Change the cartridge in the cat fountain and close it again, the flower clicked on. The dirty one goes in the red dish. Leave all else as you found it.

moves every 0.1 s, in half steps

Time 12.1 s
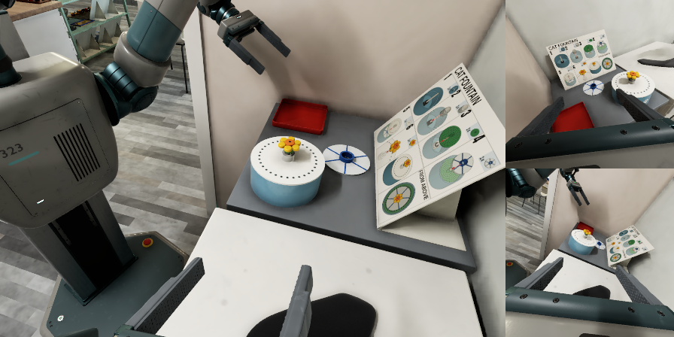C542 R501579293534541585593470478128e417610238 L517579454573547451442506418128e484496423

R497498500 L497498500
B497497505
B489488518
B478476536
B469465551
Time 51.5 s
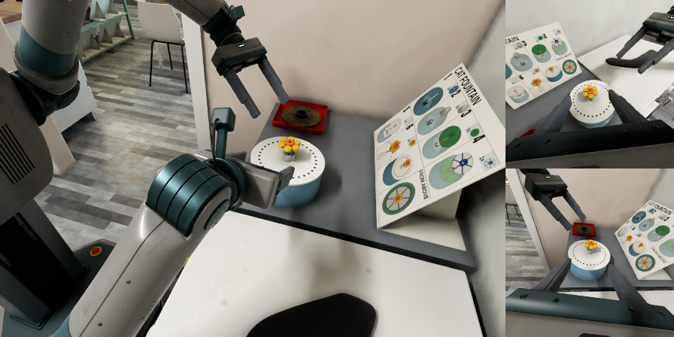C542 R508591355536551578591500459090e431608262 L513587402555560442427500431090e433504380

done
